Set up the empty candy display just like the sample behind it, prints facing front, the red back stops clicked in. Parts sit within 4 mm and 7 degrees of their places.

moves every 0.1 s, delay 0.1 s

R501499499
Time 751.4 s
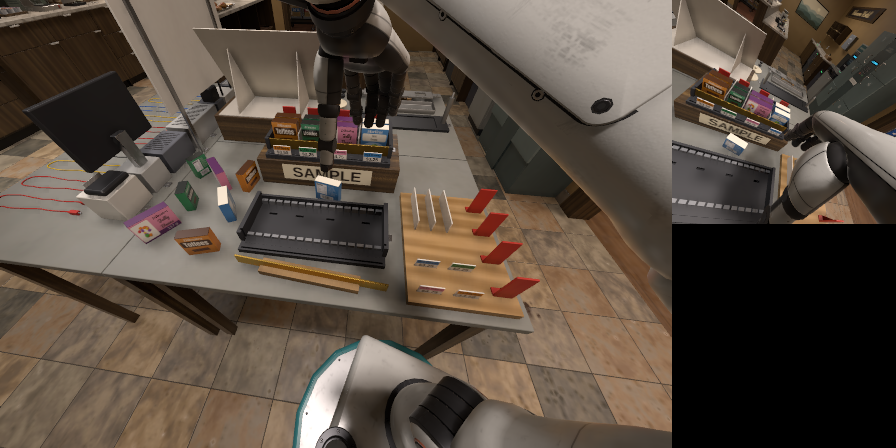C550 R503552349500600501542499591136t521485675i530648677m506649678r482650673l460647646e549530240

hold
Ri501500500m501500500r500485502l500497502
Ri503500500m502500500r501441491l502469509
Rm503500500r502416458l509424494
Ri503501500r503429424l511414454
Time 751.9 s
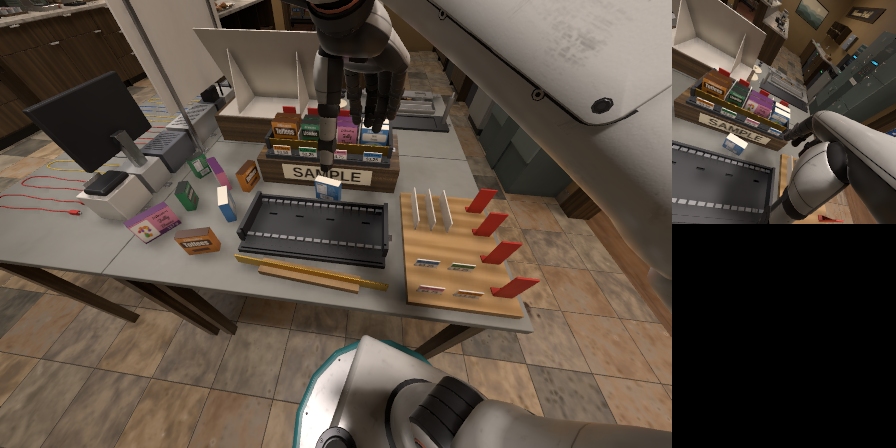C550 R503552348500600501542500591136t521485675i532648677m508649678r483589661l464610655e549530240

R501500500r501467433l506445432
Rr501494465l502484452
Rl500502479
Ri500499500r501501498l501501494
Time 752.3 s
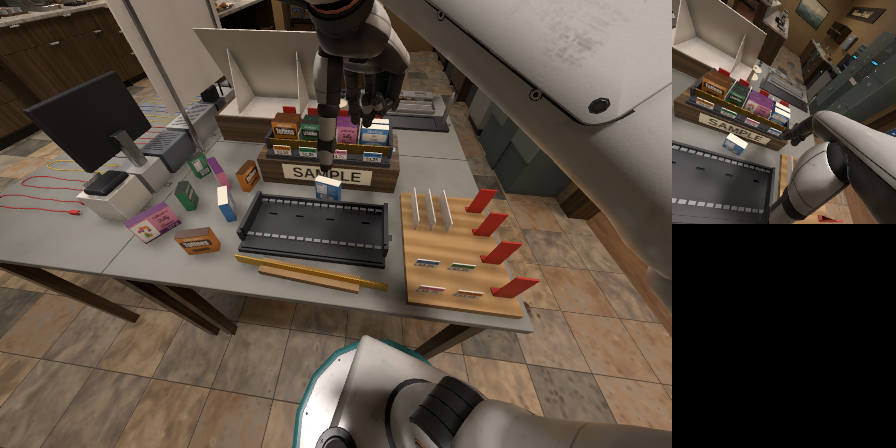C550 R503552349500600501542499591136t521484675i534648677m509649678r485557595l469554590e549530240

R506498499t500506502i500494501m500494500l501501495
R513497499t500511502i500489501m500488500
R523496499t500511501i500493499m500488500
R533496500t500511500m500488500
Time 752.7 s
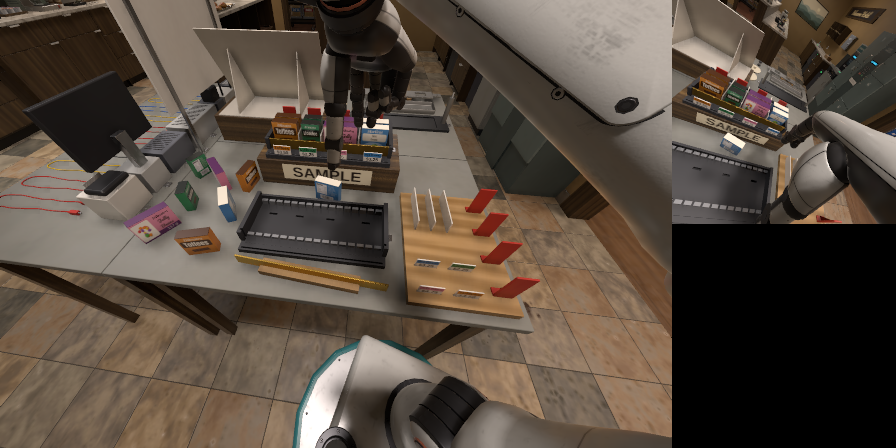C550 R508552349500600500541500591121t522494677i534635679m509638678r486557594l470555585e550530237

R542495500t500509499i500494498m500488500
R548494499t500511500i500489500m500488500
R546496499t500512500i500488500m500488500
R541499500t500512500i500487500m500488500
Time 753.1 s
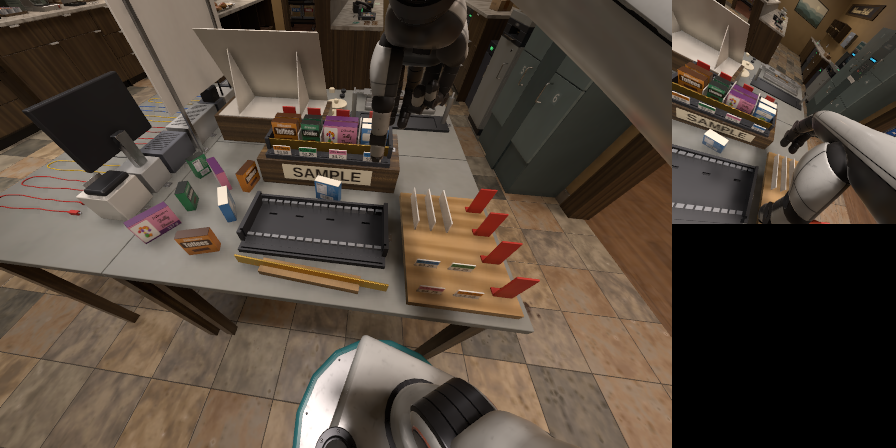C550 R526550349499600500541500591096t522507677i534625678m509624678r486557594l470555585e551531230

R531503500t500510500i500488500m500488500
R521506499t500510500i500488500m500488500
R511506499t500510500i500488500m500488500
Rt500510500i500488500m500488500
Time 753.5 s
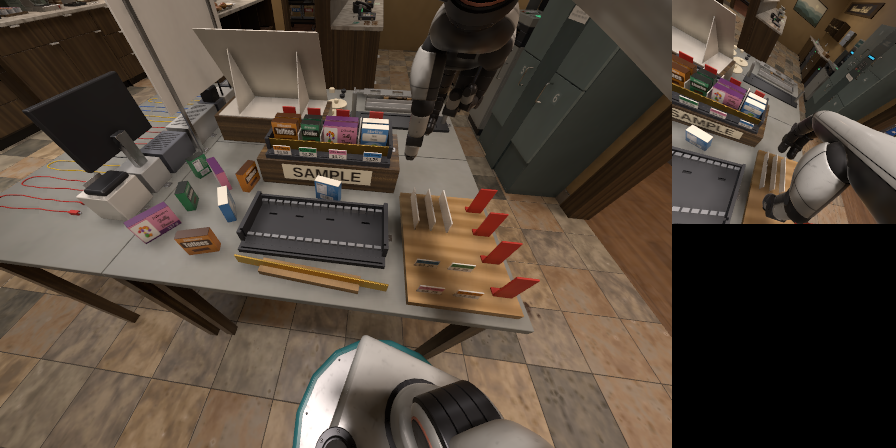C550 R536552348500600500541500591067t522520677i533610678m509608678r486557594l470555585e550532226

Rt500509500i500488500m500488500
Rt500510500i500488500m500488500
Rt500510500i500488500m500488500
Rt500510500i500488500m500489500
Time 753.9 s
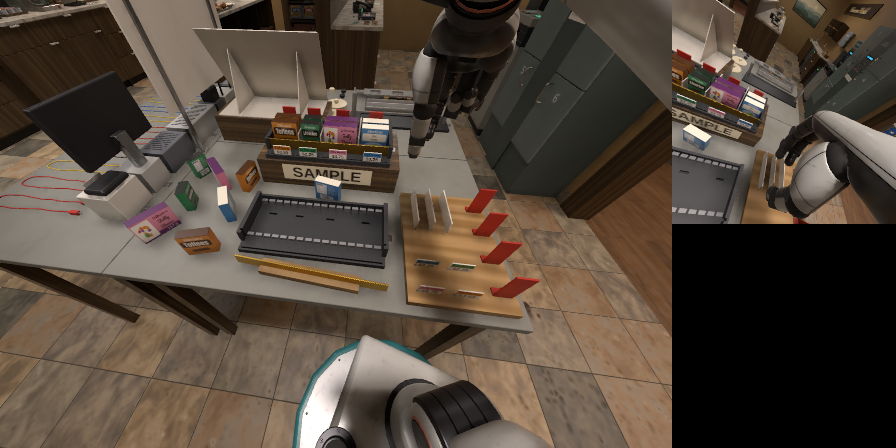C550 R536552349500600501541499591040t522532677i534594678m509593678r486557594l470555585e550532225

Rt500511500i500495500m500495500
R501495500t500511500i500495500m500496500e500496500
R501487500t500503499i500497499m500497499r500500499e500488500
R501479499t501512496i499491498m500492497r500500497l500501497e500481500
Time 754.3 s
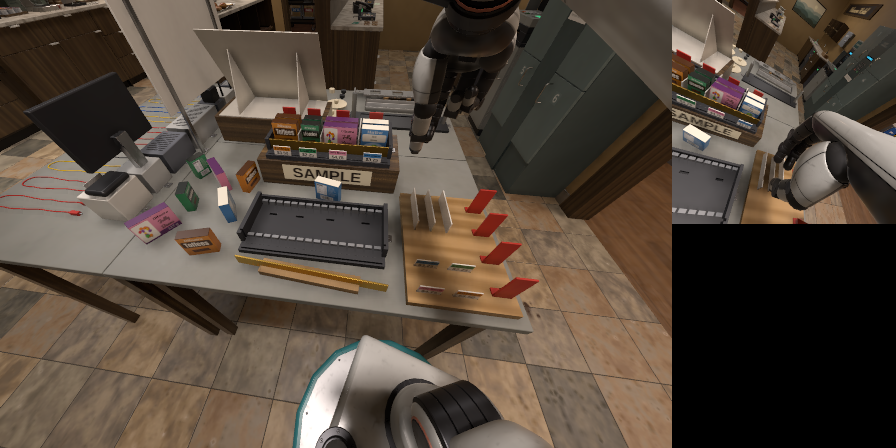C550 R536552349500600501542499591020t522544677i534586678m509586678r486557594l470555585e550532226

R501475499t500503500i500499500m501500500r500499500l501500500e500478501
R500475500t500508498i500497499m500497499r500500499l500500499e499478501
R500478500t501515496i499494498m500494498r500501497l501501497e500479500
R501484500t499498501i500502501m500502501r500500501l500500501e500480498
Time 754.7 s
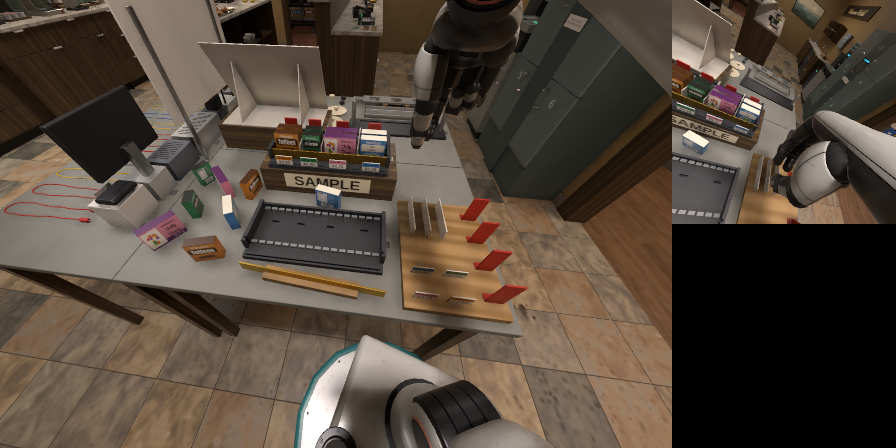C550 R536551349500600501542499591005t522554674i533581676m509581676r486557592l470556583e550532226

R501492499t500500501i500501500m500501500r500500501l501500500e500487497
Rt499489504i501506502m500507502r500500503l500500502
Rm500503501r500500501l500500501
hold
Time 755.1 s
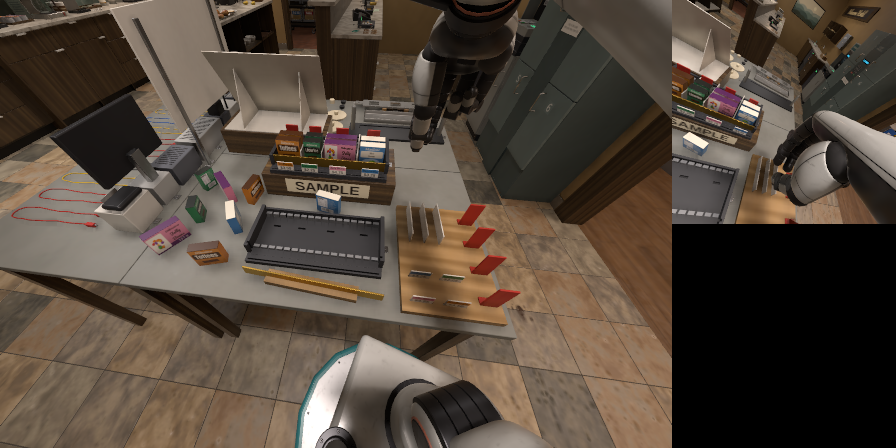C550 R536553348500600501541499591014t522549676i533584678m509585677r486557593l470556584e551532225

hold
hold
B495503500
B485508500
B474514500
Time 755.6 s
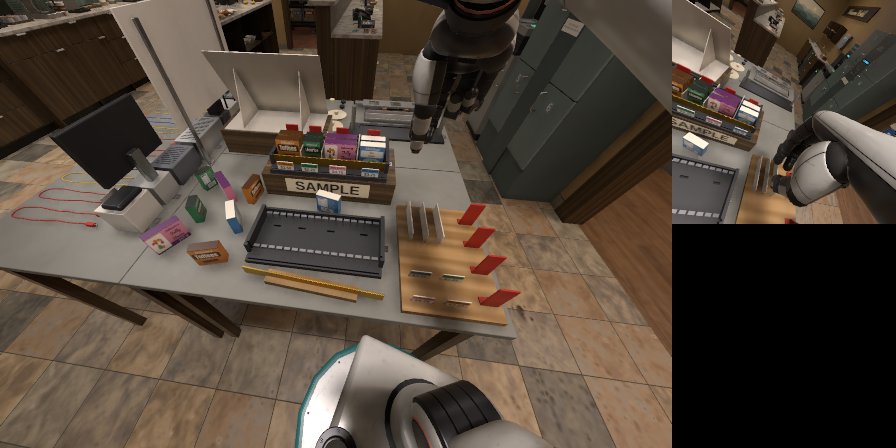C550 R536553348500600500541500591016t521547677i534585678m509585678r486557594l469556584e549532224

B464519500
B455524500
B449527500
B446529500
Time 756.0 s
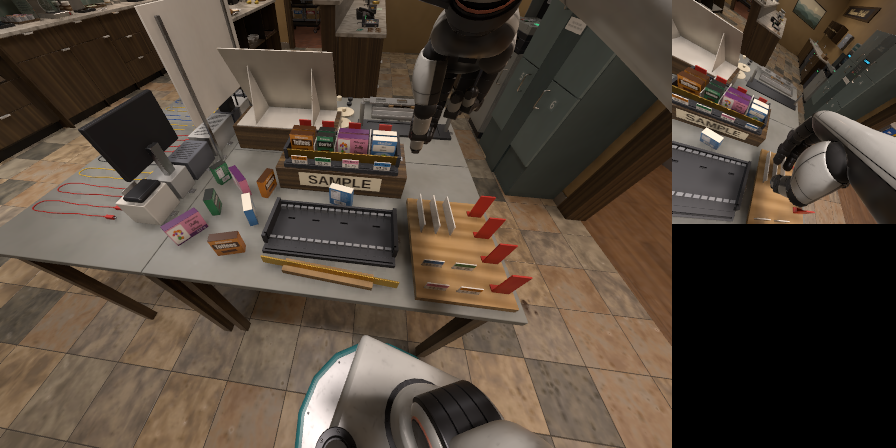C550 R536552348500600500541500591016t521547677i534585678m509585678r486557594l469556584e548532223

B444530500
B445529500
B448527500
B454524500
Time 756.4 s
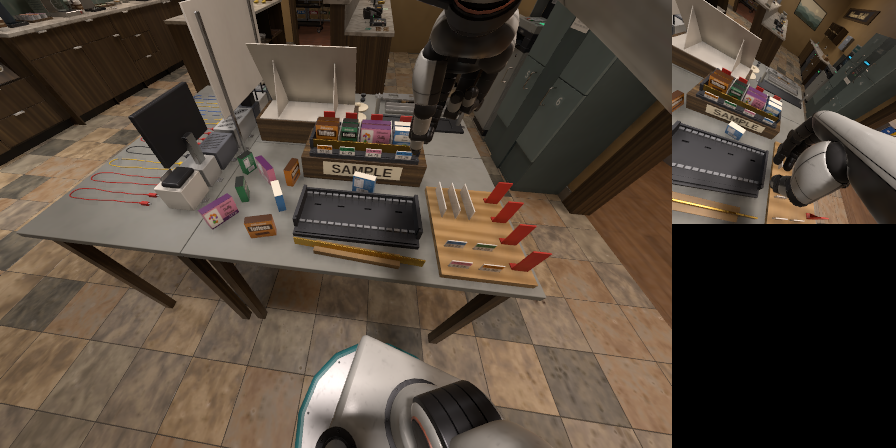C550 R536552348500600501542499591016t521547677i534585678m509585678r486557594l469556584e548532223

B462520500
B472515500
R502500501500500501500 B482510500
hold
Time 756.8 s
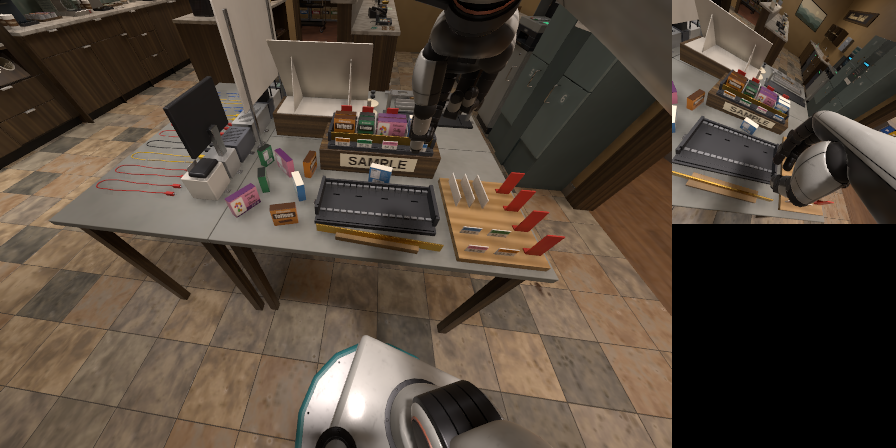C550 R536552348501600501542499591016t521547677i534585678m509585678r486557594l469556584e550532225

hold
hold
hold
hold
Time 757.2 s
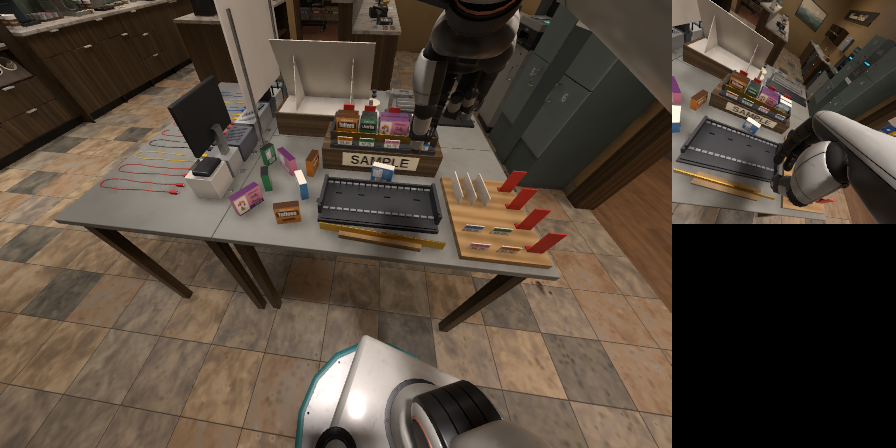C550 R536552349500600501542499591016t521547677i534585678m509585678r486557594l469556584e550532225

hold
R502491500
R506484500500499500500
R519485499500498500500
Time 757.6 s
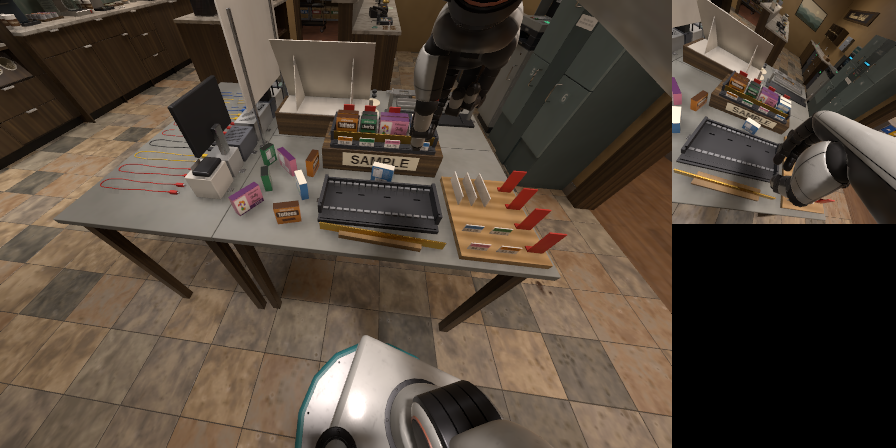C550 R537549349500600501541499591016t521547677i534585678m509585678r486557594l469556584e550531226

R533493499500496500500
R543508499500495501500
R546522499500495500500
R545530498500495500500
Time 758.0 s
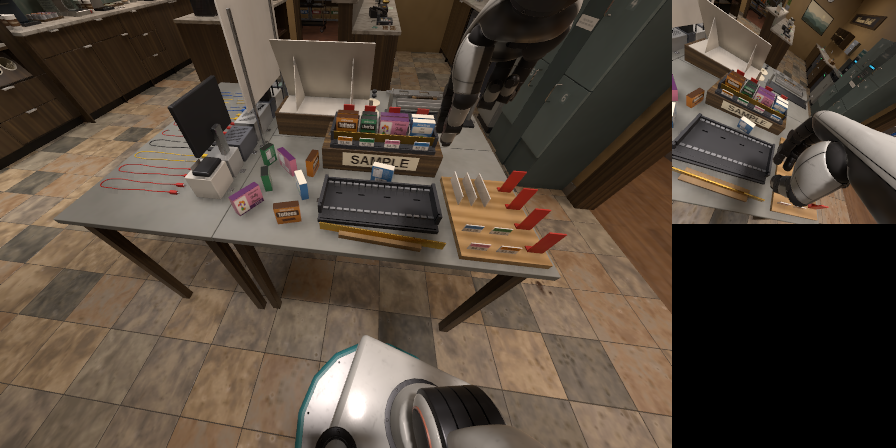C550 R553552348499600500534500594016t522547677i534585678m509585678r486557594l469556584e545532223

R543533498501495500500
R543534498501496499500
R543534498501496499500
R542535499501496499500
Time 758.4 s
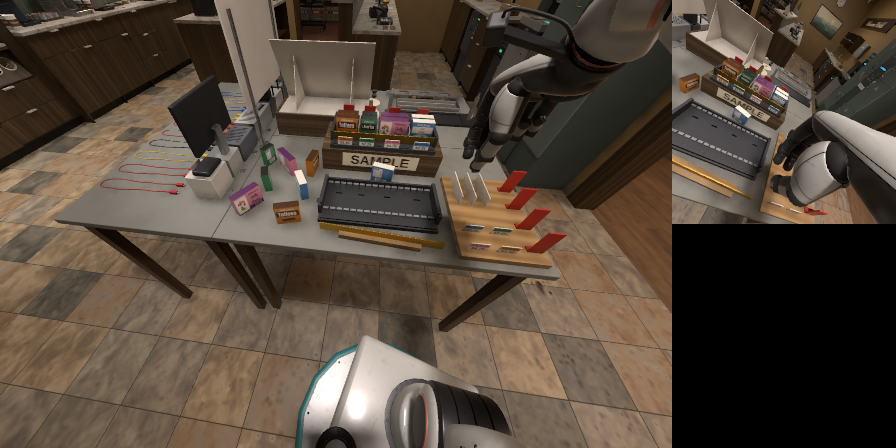C550 R572566348499600500527500596016t522547677i534585678m509585678r486557594l469556584e537533222

R542535499501496499500
R541535498500496499500
R540536498500496499500
R537540499500496499500
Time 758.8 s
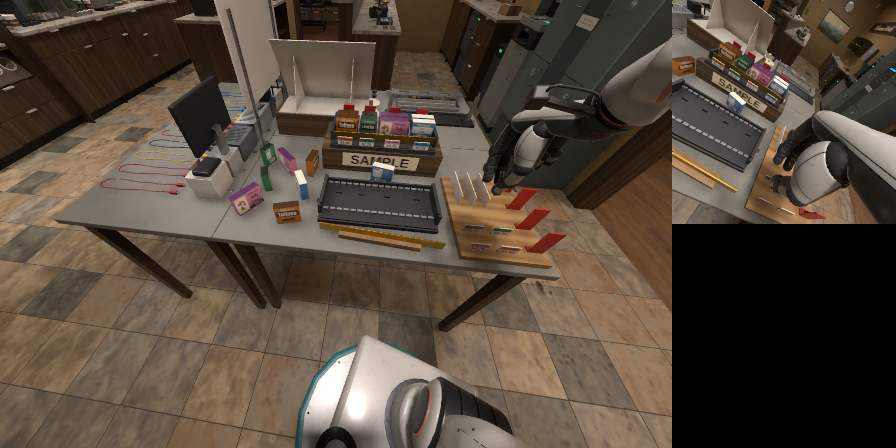C550 R590582347499600500520500598016t522547677i534585678m509585678r486557594l469556584e535532228

R534543499500496499500
R529546499500497499500
R523549499501498499500
R517551498501498499500
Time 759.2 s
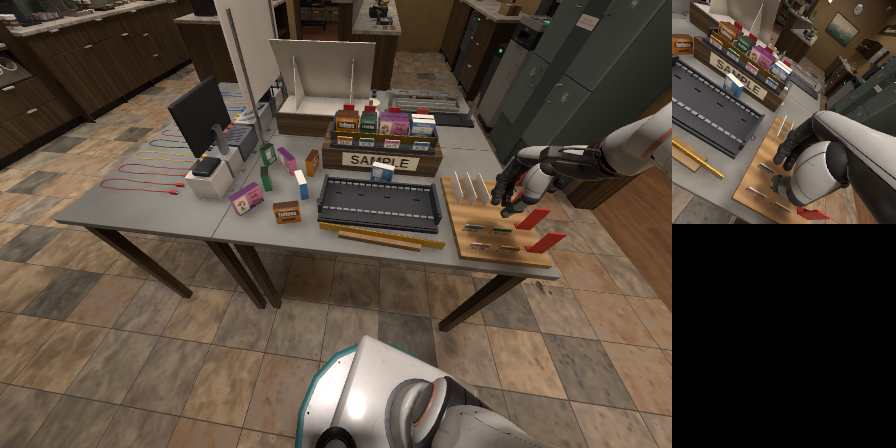C550 R602601347499600500515500599016t522547677i534585678m509585678r486557594l469556584e537530235

R513551498
R508547499500499499500
R504542499
R501532499
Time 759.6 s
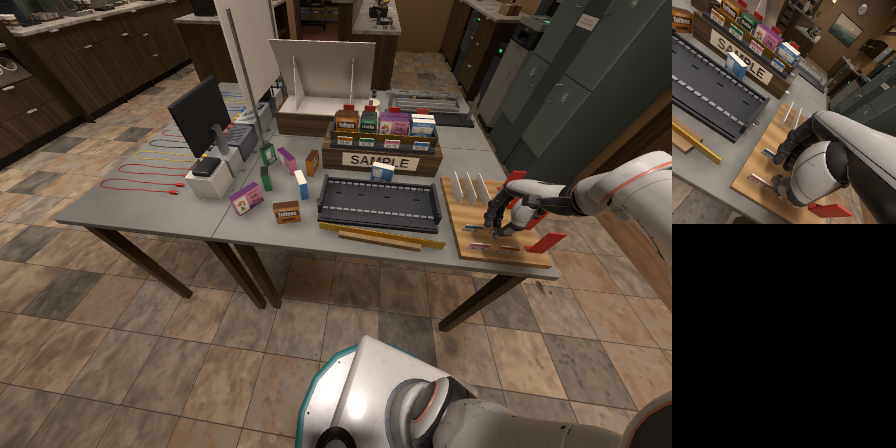C550 R607622347499600500513501599016t522547677i534585678m509585678r486557594l469556584e541530241

R500522500
R499512500
hold
hold
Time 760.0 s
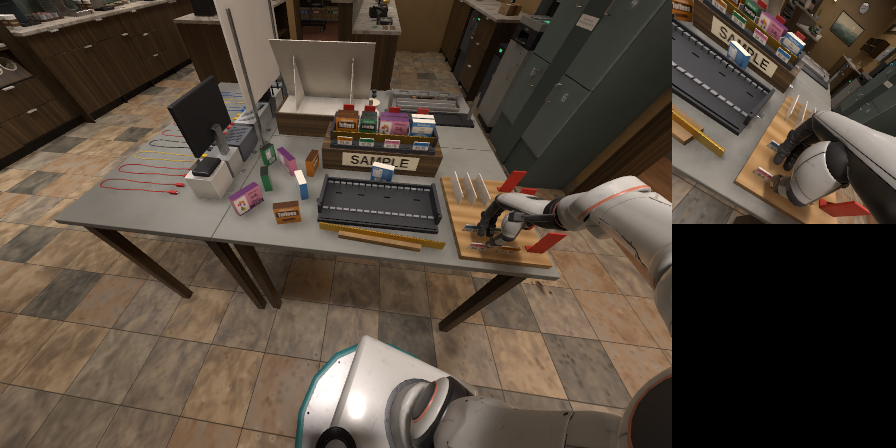C550 R607628347500600500513500599016t522547677i534585678m509585678r486557594l469556584e543530242

hold
R499506498501500500500
R499513496502500499500
R500518497
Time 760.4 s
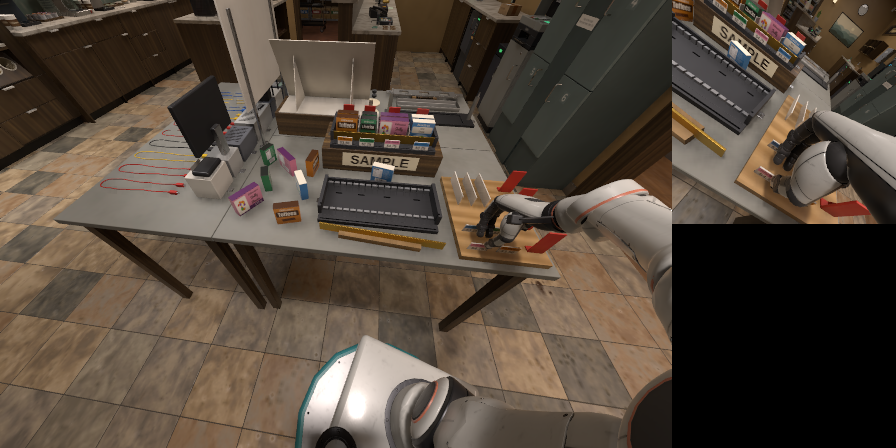C550 R607631346501600501513499599016t522547677i534585678m509585678r486557594l469556584e542530242

R500519499
R500517499
R500511499
R500505499
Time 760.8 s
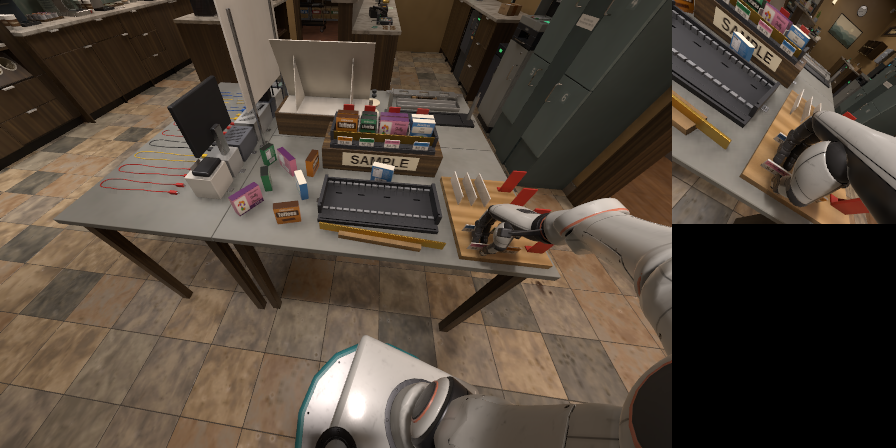C550 R607638346501600501513498599017t522547677i534585678m509585678r486557594l469556584e544529244

hold
hold
R499500500t499500500
R499497500
hold
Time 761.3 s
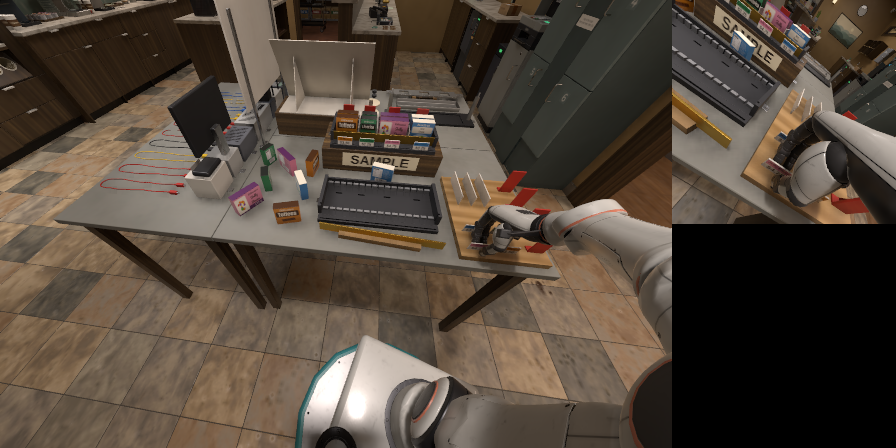C550 R607638346501600501513499599016t521547677i534585678m509585678r486557594l469556584e544529244

hold
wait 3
Rt500506500i500495500m500495500
hold
Rt500506500i500494500m500495500
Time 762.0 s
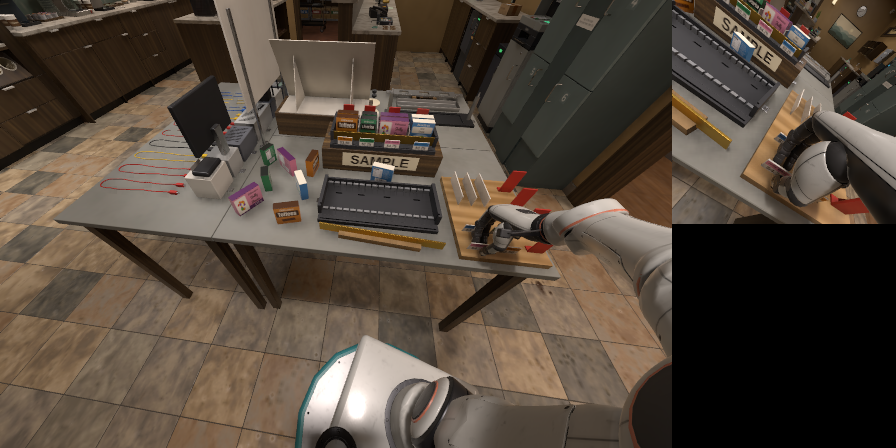C550 R607637346501600502513498599011t521550677i534583678m509583678r486557594l469556584e544529244

Rt500505500i500494500m500495500
Rt500505500i500494500m500495500
Rt500505500i500495500m500495500
Rt501503499i499498499m500499499
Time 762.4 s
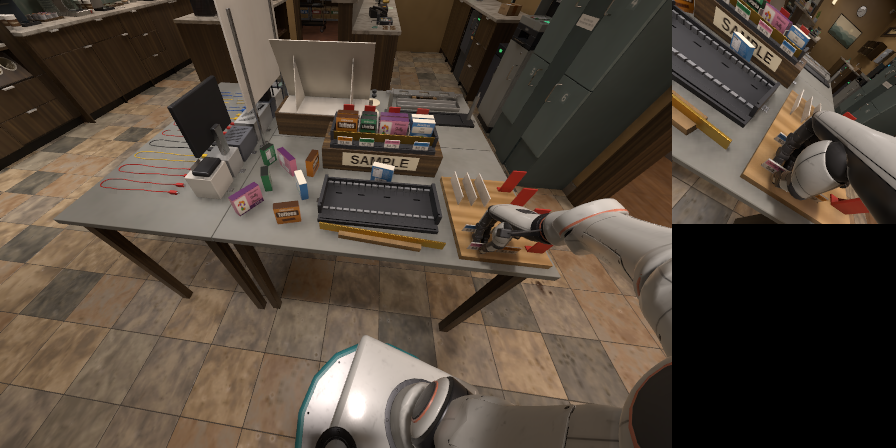C550 R607637346501600502513498599001t521555677i534576679m509577678r486557594l469556584e544529244

Rt501508497i499497498m500498498r500500497l501500498
Rt501513495i498495497m499496497r500500496l501501496
Rt501513495i499494497m499495497r500500496
Ri499493498m499494498r500500496l501501496
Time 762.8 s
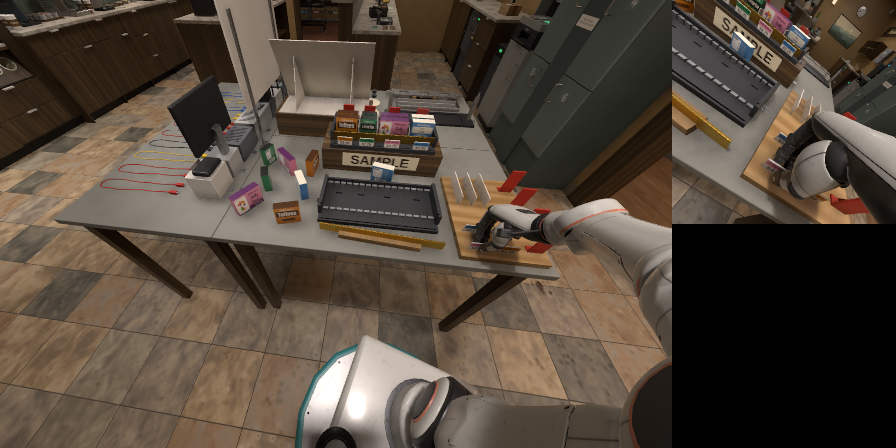C550 R607637346501600502513498599000t521557677i534577678m509577678r486557591l470556581e544529244

R500494500r500500496l501501497
R500486500i498493498r500500496l501501497
R493479502r500501496l500501497
R480477507
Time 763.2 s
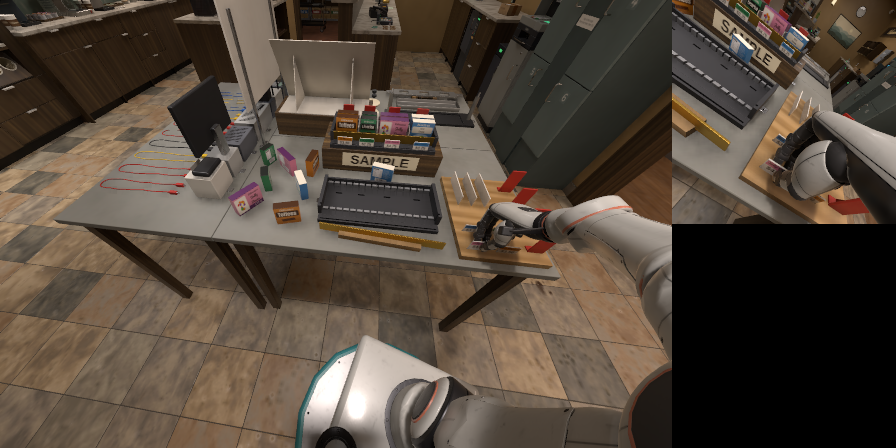C550 R606633346501600502513498599000t521556676i534576678m508576678r486557586l470557577e542530241

R466481513500500499500t502513496r500501496l500501497
R455489517500500498500
R448496519500500498500r499501497l500501497
R447500520500500499500
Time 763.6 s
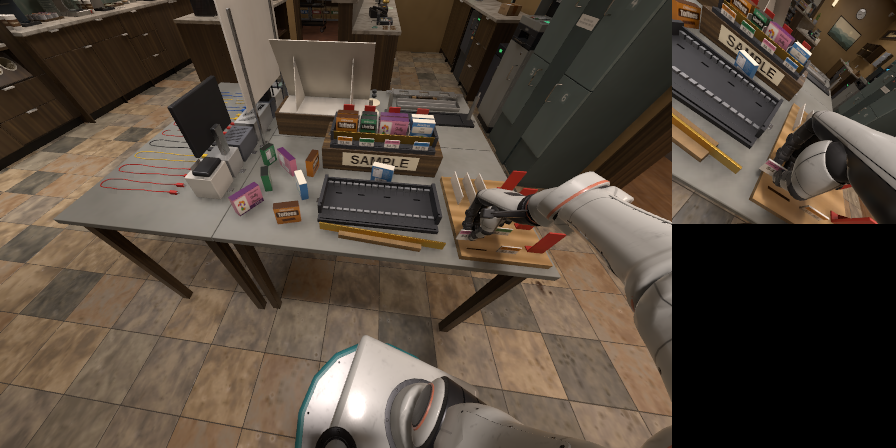C550 R591627353503600501513498599000t521556676i533576678m508576678r486558582l470559574e539530234

R447501520500500499500r499502498
R447502520500500499500
R448502519500501499500
R447503520501501499500m500495497r500502499
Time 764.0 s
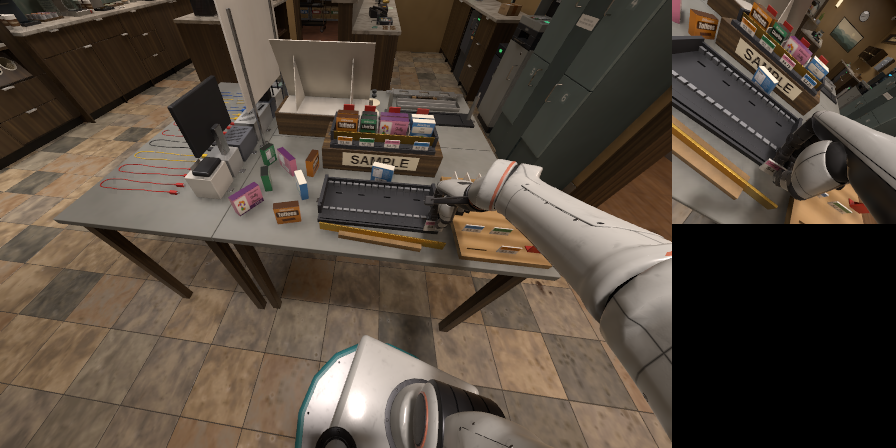C550 R568628362507600500514499599000t521556676i533576678m508576678r486560580l469559573e543530233

R450504519
R455506517500500500500
R464508513500500500500
R476509509
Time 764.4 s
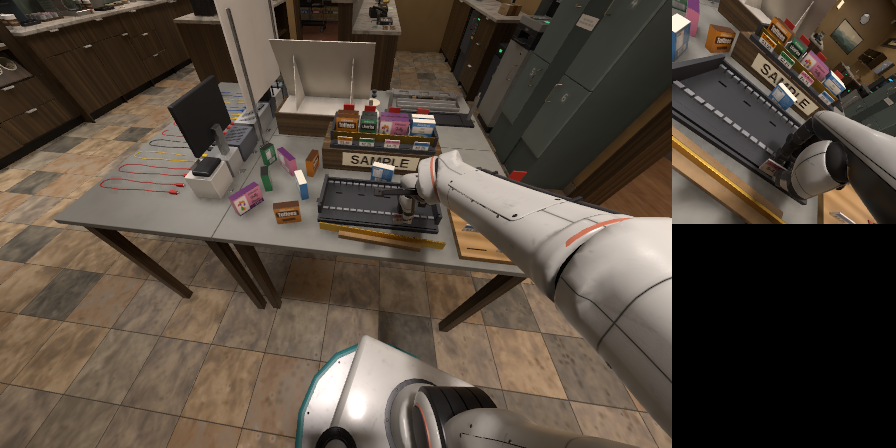C550 R547629370509600500515498599000t521556676i533576678m509577677r486561579l469559572e546530240

R487508504
R495504501
hold
hold
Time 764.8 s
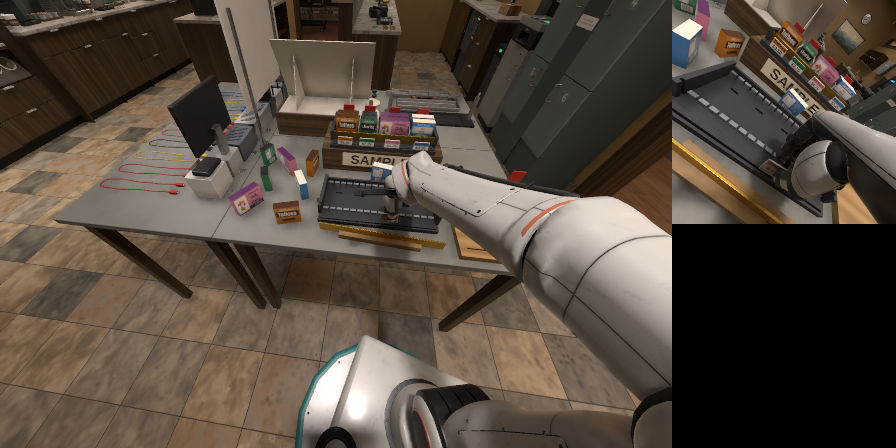C550 R542632372509600501515498599000t521556676i533576678m509577677r486561579l469559572e546529243

hold
hold
R501499499
R502499499
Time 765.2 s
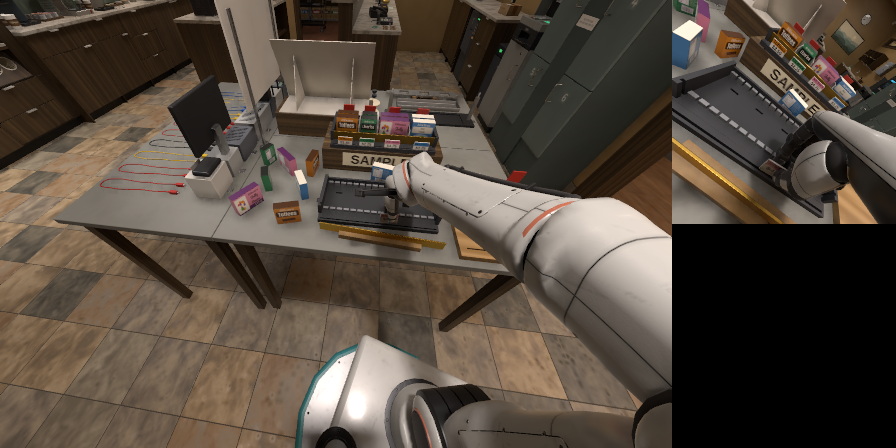C550 R542632372508600501514498599000t521556676i533576678m509577677r486561579l469559572e546529243

hold
R501499499
hold
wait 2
R501501499501500499500
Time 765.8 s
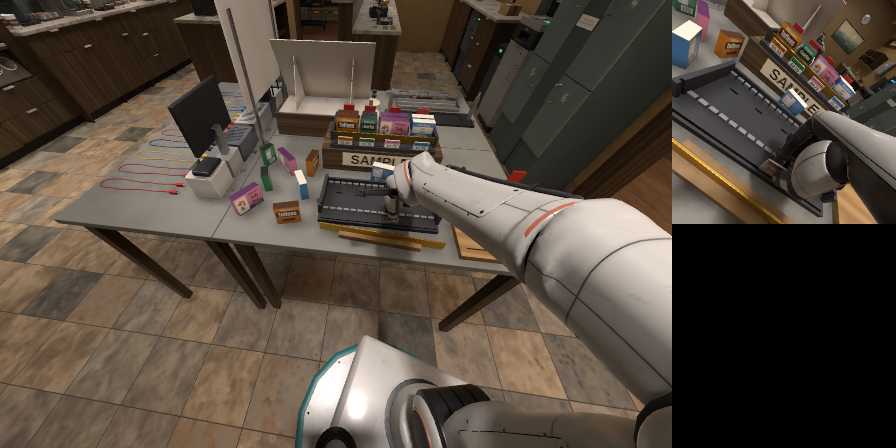C550 R542632371508600501514498599000t521556676i533576678m509577677r486561579l469559572e546529242

R501502499502500499500
R500503499503501500500
R500502499503501500500
R501503499
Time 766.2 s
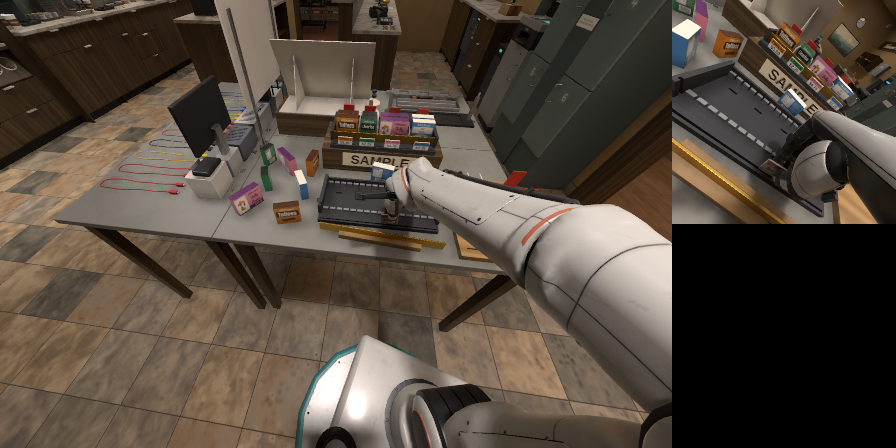C550 R542633372509600504515494599000t521556676i533576678m509577677r486561579l469559572e546529241

R501503499
R500504500
R500504500
R501504499500500503500
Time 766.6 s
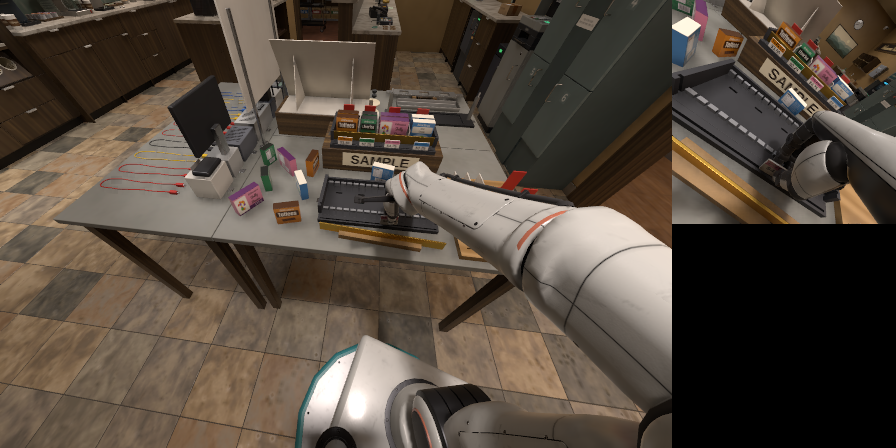C550 R542635372509599504515494599000t521556676i533576678m509577677r486561579l469559572e546529242

R502503499501500505500
R503503499501500505500
R503504499501500505500
R502504499
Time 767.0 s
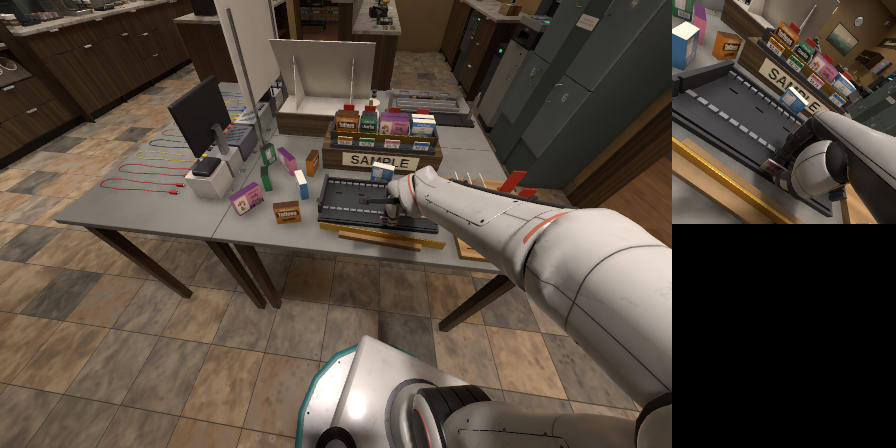C550 R543637372502600505516494599000t521556676i533576678m509577677r486561579l469559572e545529242

R501503499
hold
hold
hold
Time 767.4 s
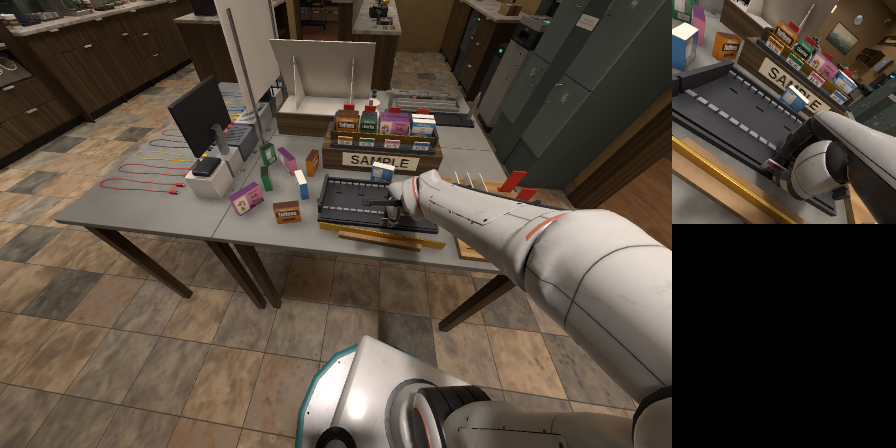C550 R543638371501600506516494599000t521556676i533576678m509577677r486561579l469559572e545529242

hold
R501499500500500501500t501509497i499495498m500496498
Rt500503499i500498499m500499499
Rt500499500i500501500m500501500
Rt500499500i500502500m500501500
